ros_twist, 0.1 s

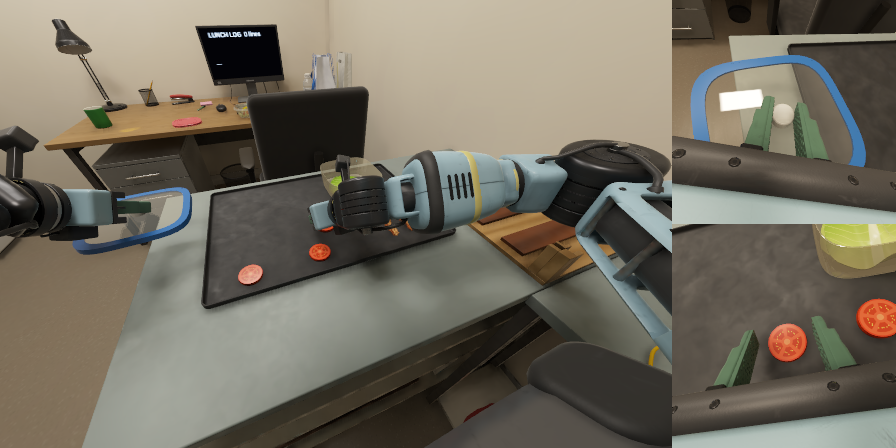R 633 -161 42, 75 4 -66, 5 -100 0, 58. L 681 191 130, 74 -31 -59, -38 -92 0, 22. Base. Head -22 41. Camera 240 -31 376, 70 -28 -66, -37 -93 0

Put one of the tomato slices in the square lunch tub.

right_twist: {linear: {x: 0.005, y: -0.006, z: -0.056}, angular: {x: -0.01, y: 0.03, z: 0.08}}
right_gripper: {position: 0.058}
left_twist: {linear: {x: 0.000, y: 0.000, z: 0.000}, angular: {x: 0.00, y: 0.00, z: 0.00}}
left_gripper: {position: 0.014}
cmd_vel: {linear: {x: 0.000, y: 0.000}, angular: {z: 0.00}}
head: {pan: 0.00, tilt: 0.00}
